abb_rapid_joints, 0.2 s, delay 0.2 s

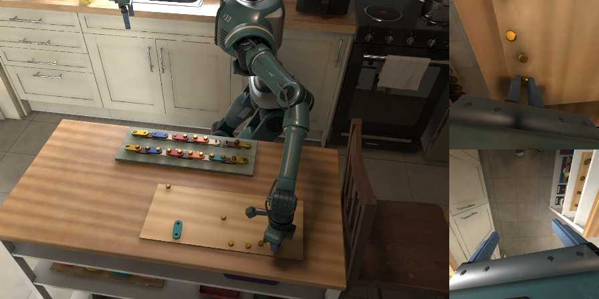R joints 112 33 -99 79 -73 97 -135, 525 -185 269, 0 0 -100, 0 100 0, 110. L joints 73 113 -118 50 -54 62 -105, 11 787 25, 0 0 -100, -53 -85 0, 15. Torso joints 384. Base. Camera 192 1400 1043, -3 -71 -71, -100 5 0
T_ROB_R: MoveAbsJ [111.7,33.2,-98.9,78.9,-72.9,96.6,-134.8], vmax, fine, tool0;
T_ROB_R: g_MoveTo 110.0;
T_ROB_L: MoveAbsJ [73.3,112.7,-118.5,50.4,-54.0,62.5,-104.9], vmax, fine, tool0;
T_ROB_L: g_MoveTo 14.8;
Set_torso [384.5];
Set_base [0.0,0.0,0.0];

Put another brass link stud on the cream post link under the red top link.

T_ROB_L: MoveAbsJ [65.6,117.6,-107.0,58.7,-58.0,64.6,-99.8], vmax, fine, tool0;
T_ROB_L: g_MoveTo 0.0;
Set_base [0.1,0.0,0.0];
